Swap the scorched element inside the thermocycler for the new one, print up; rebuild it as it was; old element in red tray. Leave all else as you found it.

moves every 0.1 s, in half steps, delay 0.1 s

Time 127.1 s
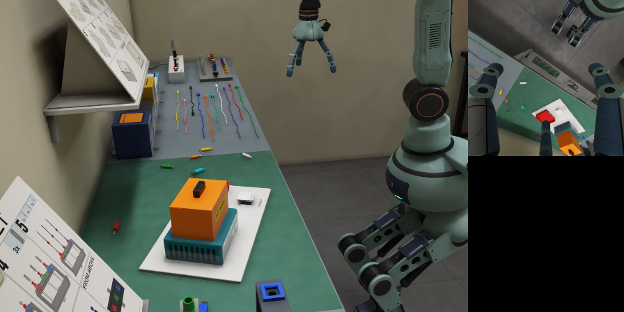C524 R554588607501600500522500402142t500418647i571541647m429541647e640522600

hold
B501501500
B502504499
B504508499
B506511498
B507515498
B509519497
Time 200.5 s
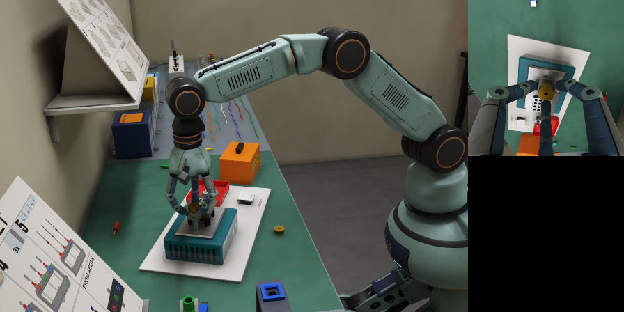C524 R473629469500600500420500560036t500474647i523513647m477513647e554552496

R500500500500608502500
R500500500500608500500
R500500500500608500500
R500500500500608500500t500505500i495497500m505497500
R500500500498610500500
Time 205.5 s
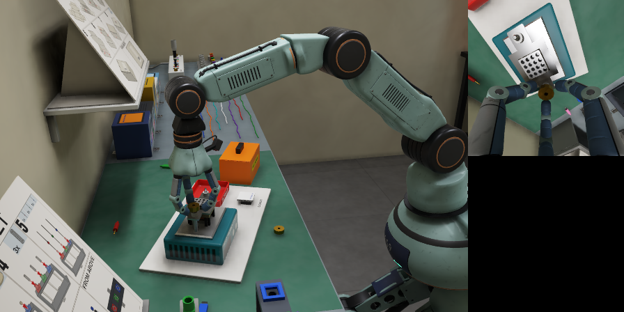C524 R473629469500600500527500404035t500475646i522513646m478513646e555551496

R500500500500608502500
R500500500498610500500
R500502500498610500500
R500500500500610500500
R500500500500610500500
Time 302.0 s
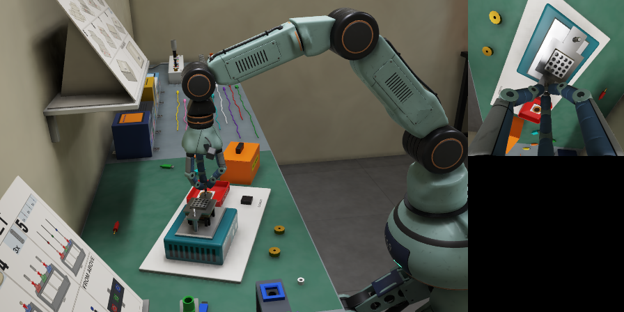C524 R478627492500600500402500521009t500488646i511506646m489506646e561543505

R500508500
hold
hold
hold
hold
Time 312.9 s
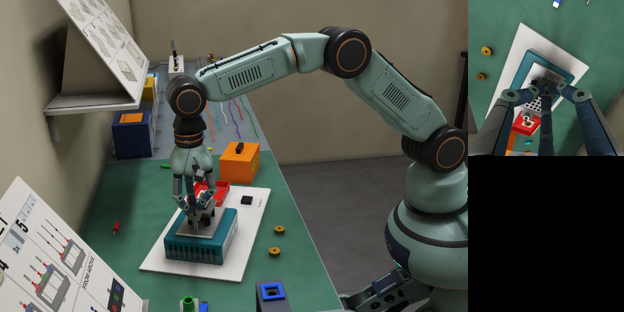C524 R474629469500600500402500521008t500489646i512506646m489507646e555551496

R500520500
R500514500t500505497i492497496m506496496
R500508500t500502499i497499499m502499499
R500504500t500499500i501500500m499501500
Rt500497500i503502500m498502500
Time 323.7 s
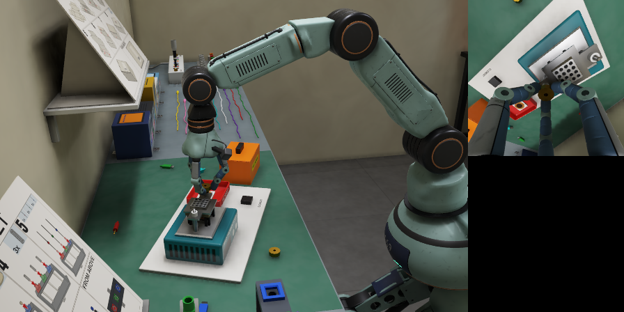C524 R478629492500600500400500492021t500482646i516509646m484509646e561544505

R498502500500608500500
R500502500500610502500
R500502500498608502500
R498502500498608500500
R498502500500610500500i487493494m511492494
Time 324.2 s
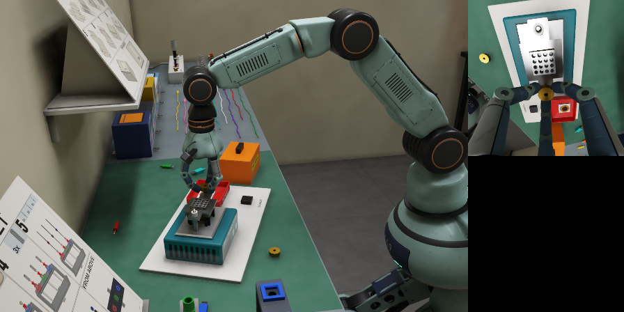C524 R478629492500600500441500581021t500482646i516509646m484509646e561543505

R498502500500608502500
R500502500500608502500
R500502500500610500500
R498502500500610500500
R498504500500602500500t500508496i490494495m509494495
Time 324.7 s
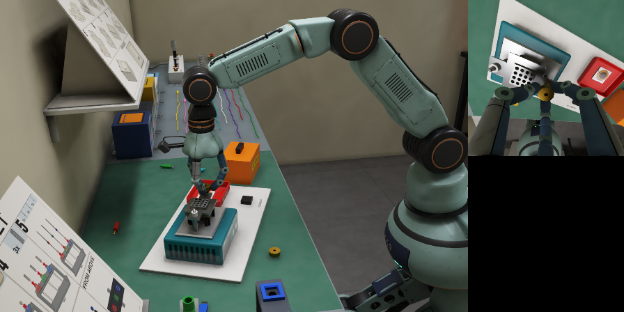C524 R478629492500600501540500592021t500482646i516509646m484508646e561544505

R500504500500564502500t500503499i497498499m503498499
R500502500500528502500t500499500i501500500m499500500
R500502500500508500500t500497500i503501500m497501500
R500504502500494498500t500495500i504502500m496502500
R500502500500454500500t500494500i505503500m495503500
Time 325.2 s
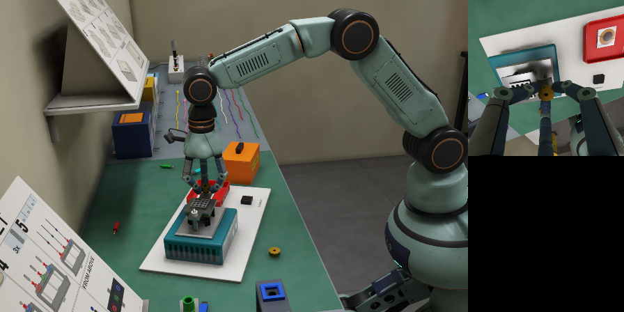C524 R478630491500600500580500560025t500480646i518510646m482509646e561544505

R500498500500412500500
R500498500500394500500
R498500500500390500500
R500500500502390500500m500501500
R500500500502390498500
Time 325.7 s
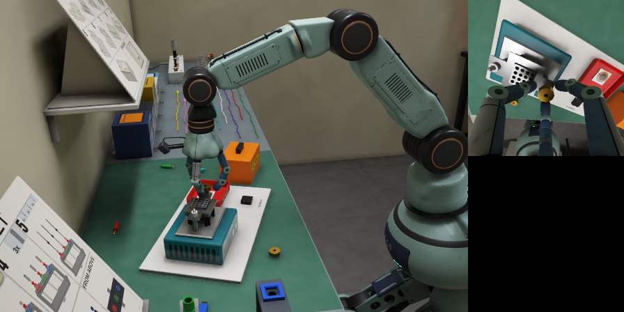C524 R478630492500600500517500598036t500474646i523513646m477512646e561544505

R500500500500392498500
R500500500500390500500
R500498500500392500500
R500498500500390498500
R500502500500392498500
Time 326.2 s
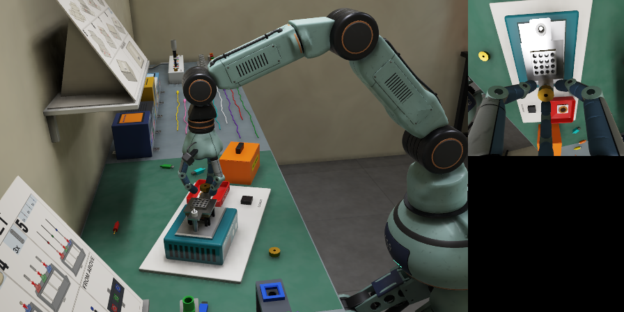C524 R478630492500600500424500565036t500474646i523513646m478513646e561544505

R500502500500392500500
R500500500500390500500
R500498500502392500500
R500500500502394500500
R500500500500390500500
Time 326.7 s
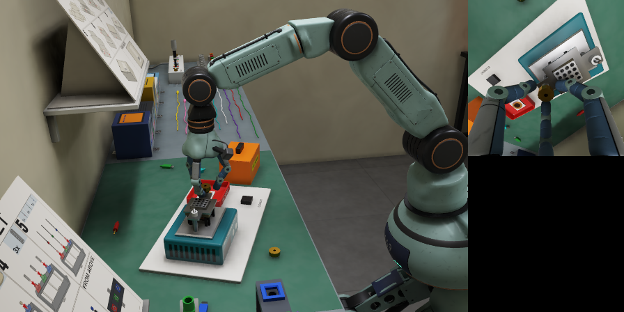C524 R478630492500600500405500467036t500474646i523513646m478513646e561544505

R500500500500390498500
R500500500502390498500
R500500500502390500500
R500500500500394500500
R500498500500392500500
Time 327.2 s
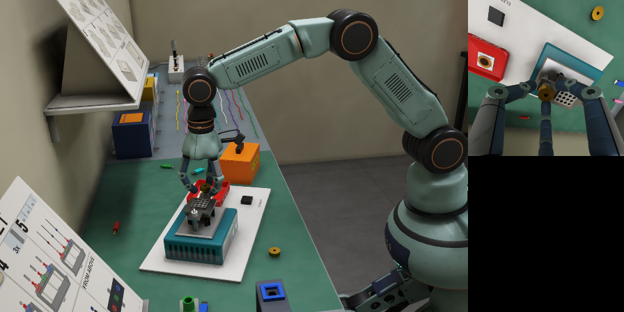C524 R478630492500600501481501402036t500474646i523513646m478513646e561544505

R500500500500390500500
R500500500502390498500
R500500500502392498500t500505500i495498500m504498500
R500500500500392500500t500501500i498499500m501499500
R500500500500398500500t500504499i493497498m506496498
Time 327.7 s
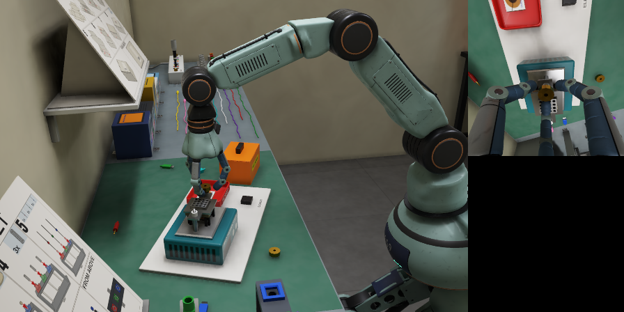C524 R478630492500600501575500433035t500475646i522513646m478513646e561544505

R500500500500436500500t500504500i496498500m503498500
R500500500500478500500t500503501
Rt500503501i501500501m502499501
Rt500504501i502501501m503499501
R500500500500508500500t500501500i499499500m501500500
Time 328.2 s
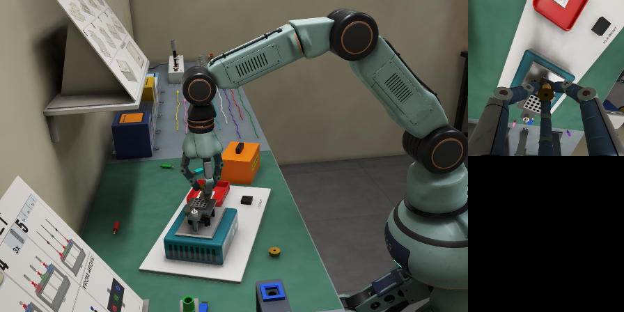C524 R478629492500600500597500477025t500479647i518510646m482510646e561544505

R500500500500546500500t500504497i493496497m505497497
R500500500500586500500t500507496i489493495m509494495
R500500500500606500500t500509496i489494495m510493495
R500500500500608502500t500509496i488494494m511493494
R500500500500608502500t500510496i487494494m512492494
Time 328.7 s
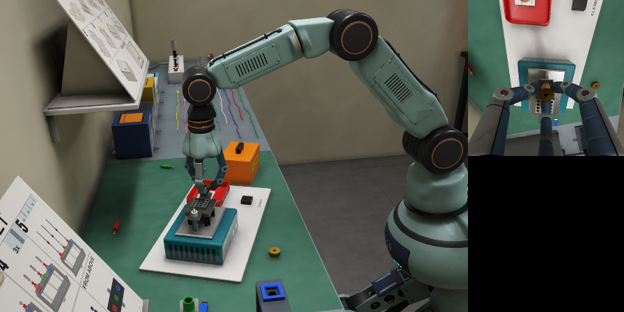C524 R478630492500600501571500429022t500481646i517509646m484510646e561544505

R500500500498608500500m512491493
R500500500498610500500
R500500500500610500500
R500500500500610500500
R500500500500608500500
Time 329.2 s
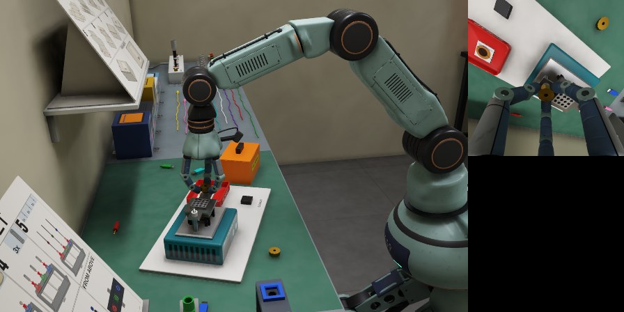C524 R478630492500600500476500403021t500481646i516509646m484509646e561544505

R500500500500608502500
R500500500500610502500
R500498500498610502500
R500500500498608500500
R500500500500608500500
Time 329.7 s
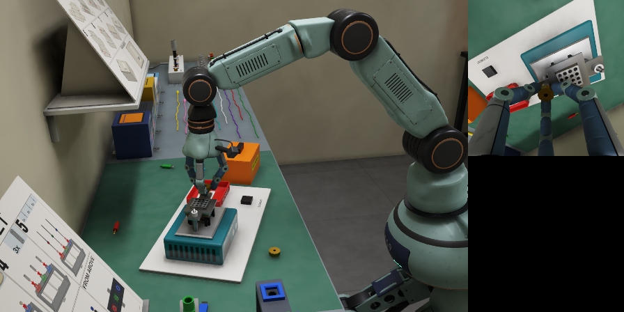C524 R478630492500600500404500471021t500481646i516509646m484509646e561544505

R500500500500610500500
R500500500500610502500
R500500500500608502500
R500500500498608502500m511491493
R500500500498608502500
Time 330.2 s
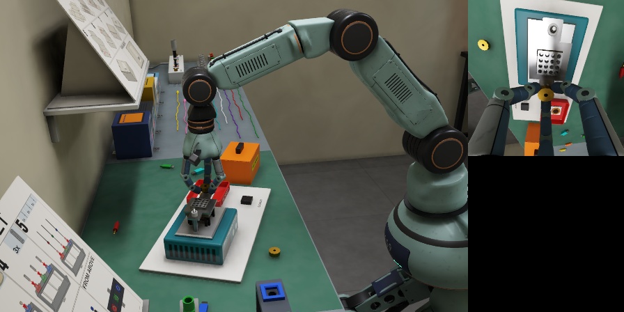C524 R478630492500600501426499567021t500481646i516509646m484509646e561544505

R500498500500610500500
R500500500500610500500
R500500500500608500500
R500498500500608500500
R500500500500606502500
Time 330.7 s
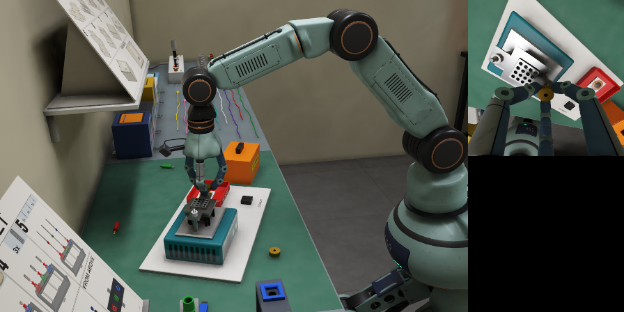C524 R478630492500600500521500598021t500481646i516509646m484509646e561544505

R500500500500602502500t500508496i491495495m509493495
R500498500500566500500t500503499i497498499m503498499
R500500500500530500500t500499500i501500500m499501500
Rt500497500i503502500m497501500
R500500500500494500500t500495500i504503500m496502500
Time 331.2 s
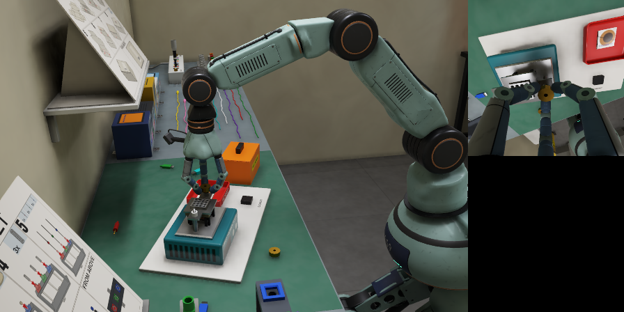C524 R478630492500600501580500560023t500481646i517509646m483510646e561544505

R500500500500454500500t500494500i505503500m495503500
R500500500500412500500
R500500500500396498500t500498500
R500500500502390498500
R498500500500390500500
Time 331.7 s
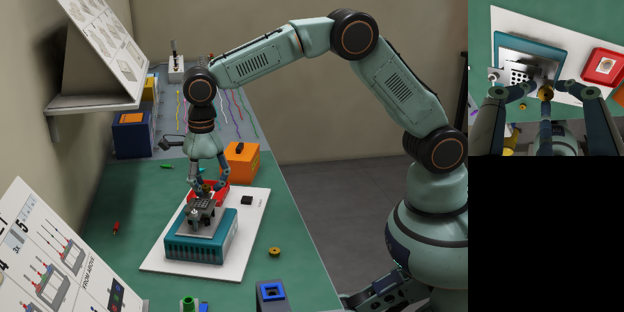C524 R478630492500600500537500593036t500474646i522513646m478513646e561544505

R500500500500390500500
R500500500500392500500
R500500500500390500500
R500500500502390500500
R500500500502392498500
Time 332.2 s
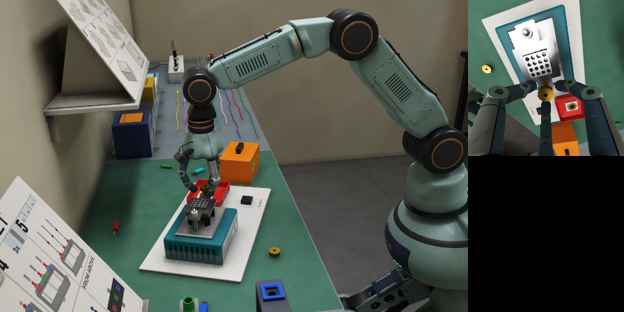C524 R478630492500600500438500579036t500474646i522513646m477513646e561544505

R500500500500392498500
R500500500500390498500
R500500500500390500500
R500500500500390500500
R500500500502392500500
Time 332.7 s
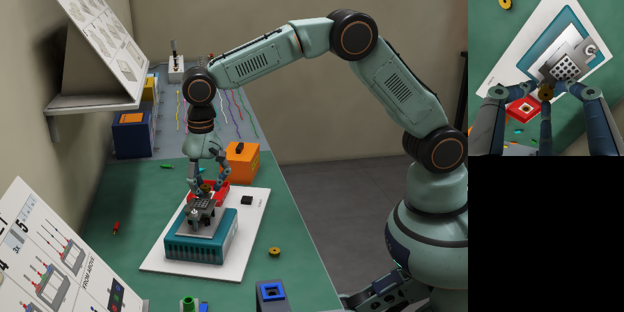C524 R478630492500600500401500487036t500474646i522513646m477513646e561544505

R500500500502392500500
R500500500500390498500
R500500500500392498500
R500500500500392500500
R500500500502390500500
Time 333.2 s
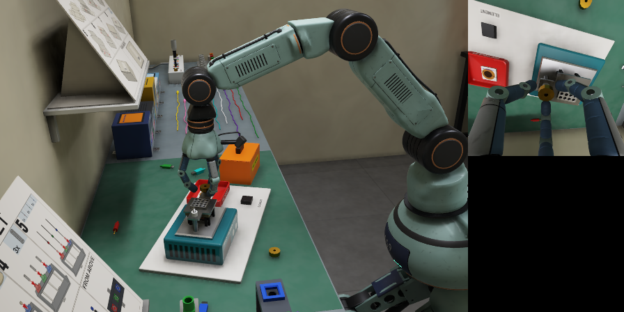C524 R478630492500600500461500408036t500474646i522513646m477513646e561544505

R500500500502390500500
R500500500500390500500
R500500500500390498500
R500500500502390498500t500505500i496498500m504498500
R500500500502392500500t500509500m509495500
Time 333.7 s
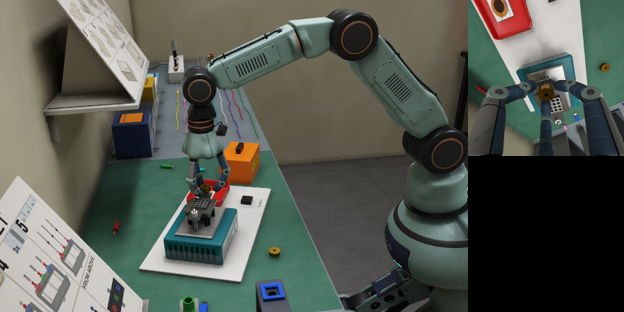C524 R478630492500600500560500420036t500474646i522513646m477513646e561544505

R500500500500400500500t500504500
R500500500500438500500t500505500i496498500m504498500
R500500500500478500500t500499500i496498500m499501500
Ri496498500m499501500
Rt500503499i497498498m505497498
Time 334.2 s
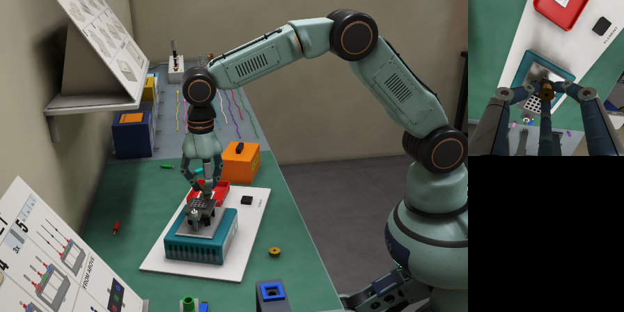C524 R478630491500600501597500477024t500480647i518511647m482510647e561544505

R500500500500508500500t500508497i493495496m511494496
R500500500500546500500t500506498i495497497m509496497
R500500500500588500500t500506497i493496496m509495496
R500500500500606502500t500507497i491496496m509494496
R500500500500606502500t500508497i489496495m510493495
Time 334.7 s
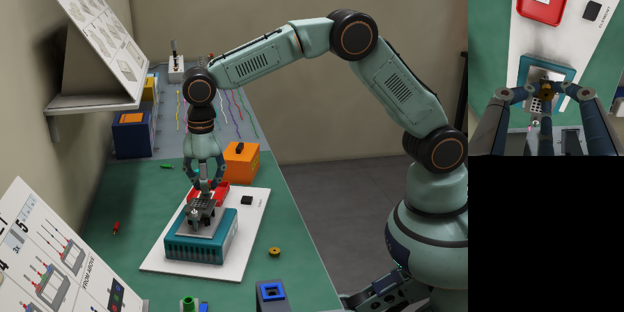C524 R478630491500600501584500445022t500481646i517509646m484510646e561544505

R500500500498608500500t500509496i488495494m511492494
R500500500498610500500t500510496i486494494m512491493
R500500500500610500500t500511495i486494493m513491492
R500500500500610500500
R500500500500606500500
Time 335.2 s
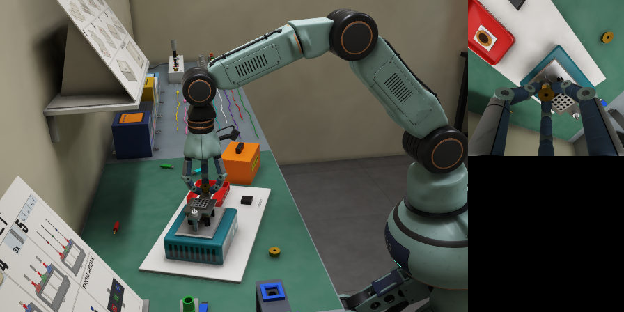C524 R478630492500600501496501400021t500482646i517509646m485509646e561544505

R500498500498608502500
R500498500498610502500
R500500500500610500500
R500500498500608500500
R500498498500608502500
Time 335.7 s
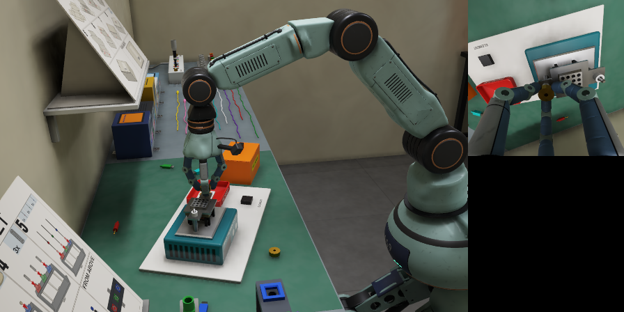C524 R478630492500600501412500452021t500482646i517509646m485509646e561544505

R500498500498608502500i486495494m513490493
R500500500498610502500
R498500500500608500500
R498498500500606500500
R500500500500608502500
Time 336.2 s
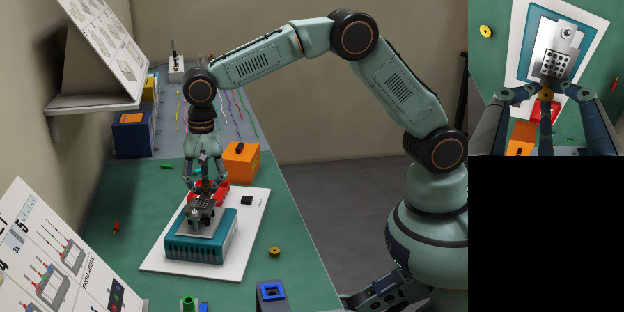C524 R478630492500600501414500551021t500482646i516509646m484509646e561544505

R500500500500608502500
R500500500498608500500
R500500500498608500500
R500500500500610502500
R500500500500608502500
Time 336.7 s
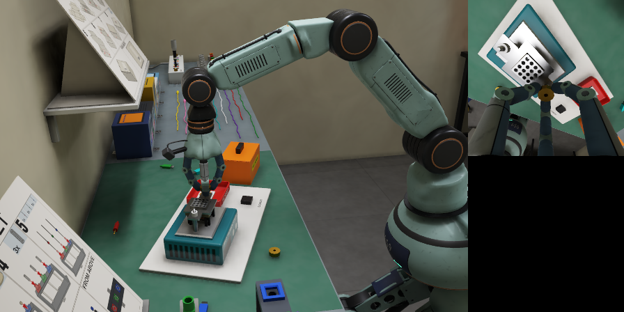C524 R478630492500600500500500600021t500482646i516510646m484509646e561544505

R500500500500608500500
R500500500500604500500t500508496i490496495m511493494
R500500500500566500500t500503499i497499499m504498499
R500500500500526500500t500499500i501501500m499500500
R500500500500508500500t500497500i503502500m497501500
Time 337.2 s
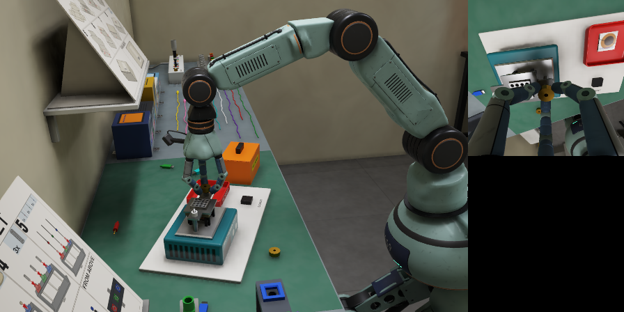C524 R478630492500600500578500563022t500481646i516510646m484509646e561544505

R500500500500494500500t500495500i504503500m495502500
R500500500500454500500t500493500i505503500m494503500
R500500500500412500500t500495500i504502500m496503500
R500500500500394500500
R500500500500390500500
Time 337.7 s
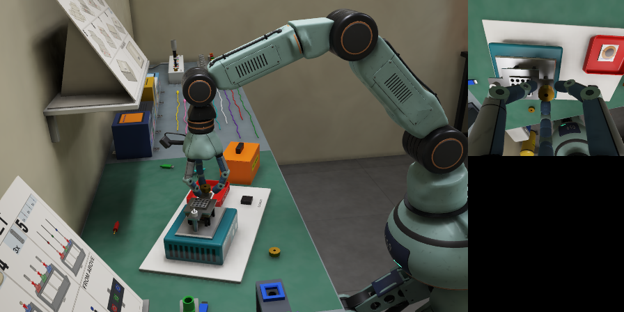C524 R478630491500600500555500583035t500474646i522513646m478512647e561544505

R500500500502392500500
R500500500502390500500
R500500500500390498500
R500500500500390498500
R500500500500392500500
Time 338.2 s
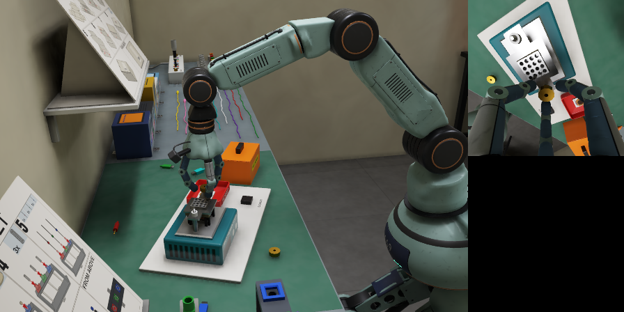C524 R478630491500600500455500589036t500474646i523513646m477513647e561544505

R500500500500394500500
R500500502500392498500
R500500500502390498500
R500500500502390500500
R500500500500392500500
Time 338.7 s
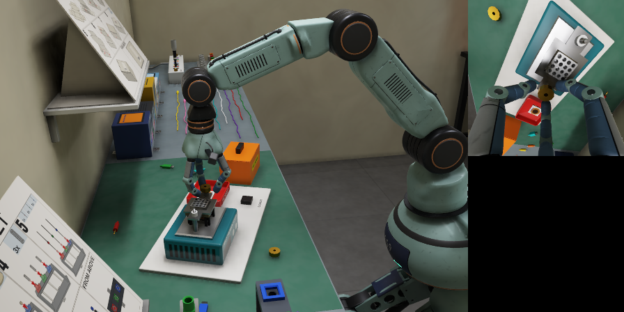C524 R478630492500600501400500507036t500474646i523513646m477513647e561544505

R500500500500390498500
R500500500500390498500
R500500500500392500500
R500500500500392500500
R500500500502392500500
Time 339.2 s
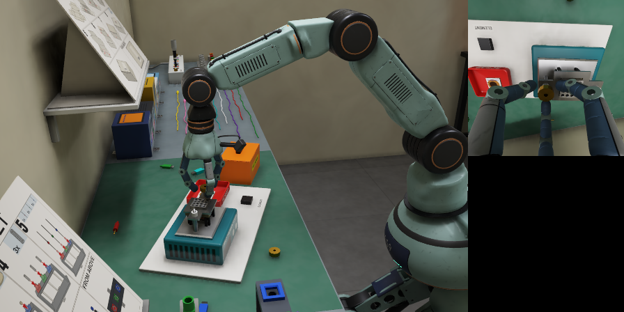C524 R478630492500600500443500418037t500474646i523513646m477513647e561544505

R500500500502392500500
R500500500500392500500
R500500500500390498500
R500500500502390498500
R500500500502390500500t500505500i496497500m504497500
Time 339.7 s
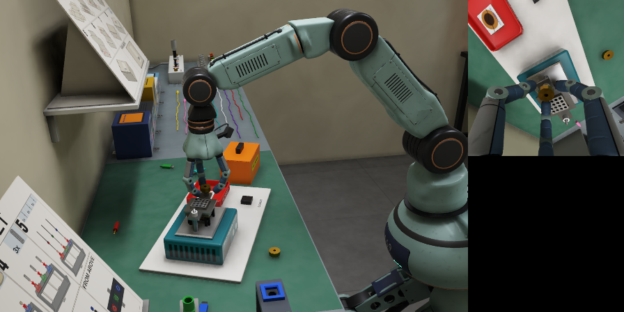C524 R478630492500600500542500409037t500474646i523513646m477513647e561544505

R500500500500390500500t500510500i492495500
R500500500500400500500t500507500m505498500
R500500500500436500500t500504500i496498500m505498500
Rt500499500i501500500m505498500
Rt500504499i496496498m505497498
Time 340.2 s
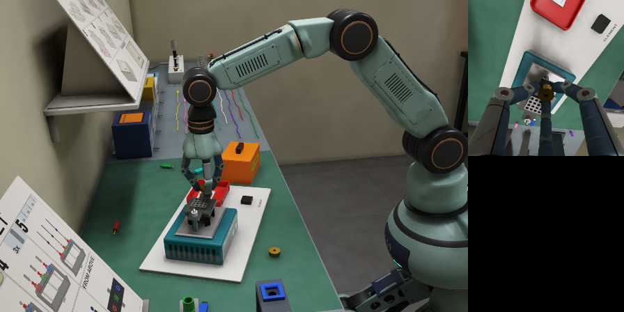C524 R478630492500600500597500476024t500480647i517511647m482511647e561544505

Rt500508496i491493495m508495495
R500500500500508500500t500510496i489493495m509495495
R500500500500546500500
R500498500500586500500t500508497
R500498500500604500500m507494496
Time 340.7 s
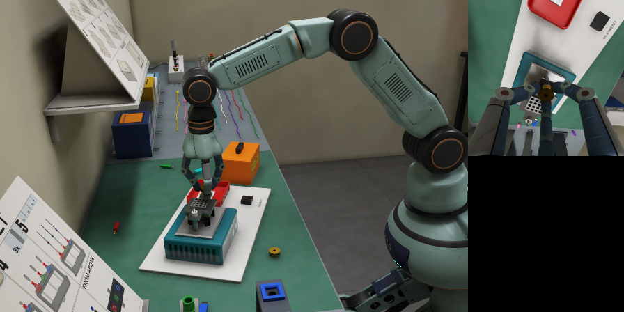C524 R478630492500600500593500462022t500481646i517509646m484510646e561544505

R500500500500608500500t500509496i489493494m509493495
R500500500500608502500t500510495i487493493m510492494
R500498500500610502500t500511495i486492493m511492494
R500498500498610500500
R500500500498608500500
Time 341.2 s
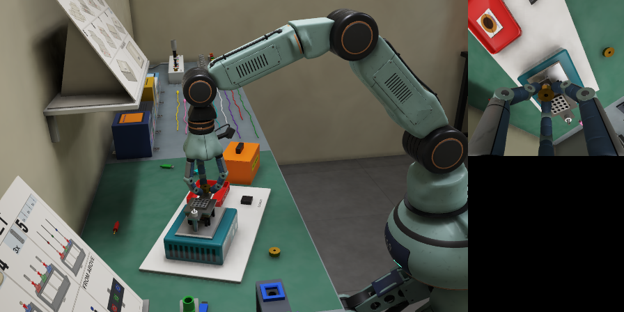C524 R478630492500600501517501402021t500482646i516509646m484510646e561544505

R500498500500608502500
R500498500500610502500
R500498500498610500500
R500498500498610500500
R500500500500608500500
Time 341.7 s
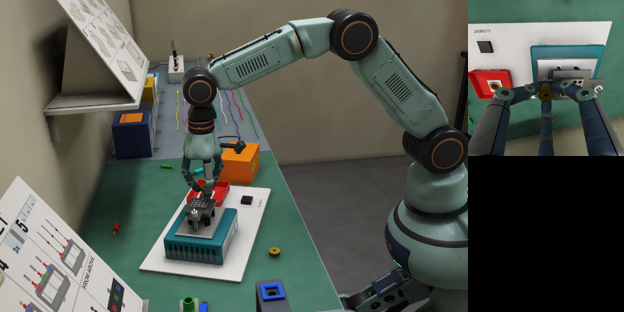C524 R478630492500600500424500435021t500482646i516509646m484510646e561544505

R500498500500608502500
R498498500500610502500m510491494
R500498500500608500500
R500498500500608500500
R500500500500610502500
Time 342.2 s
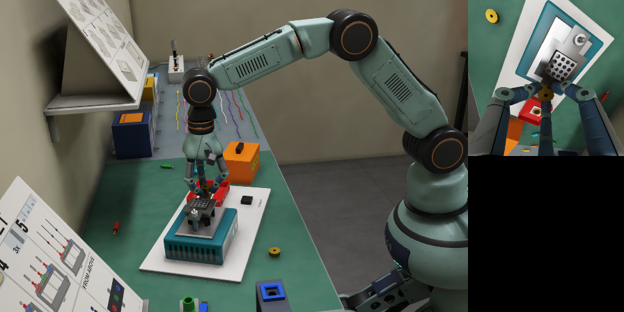C524 R478630492500600501405500531021t500482646i516509646m484509646e561544505

R500498500500608502500
R500498500498608502500
R500500500498608502500
R500498500500608500500
R500498500500608500500
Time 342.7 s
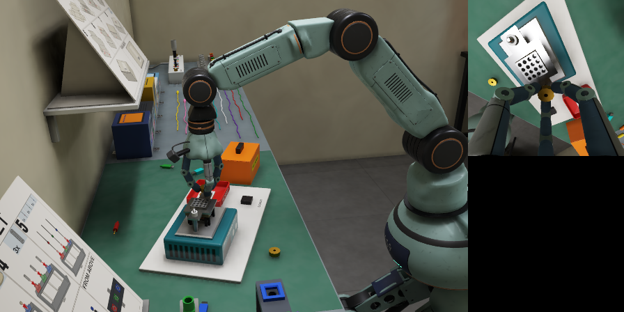C524 R478630492500600500480500598021t500482646i516509646m484509646e561544505

R500500500500608500500
R500498500500608500500
R500498500500602500500t500508497i490494495m508494496
R500500500500566502500t500503499i496498499m503498499
R500498500500528502500t500499500i501501500m499500500
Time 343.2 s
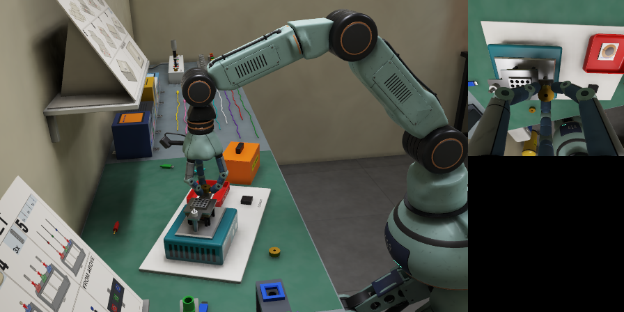C524 R478630492500600501572499570021t500482646i516509646m484509646e561544505

R500498500500508500500t500497500i503502500m497501500
R500500500500494500500t500495500i504502500m496502500
R500500500500454500500t500494500i506503500m495503500
R500500500500412498500i504502500
R500502500500394498500
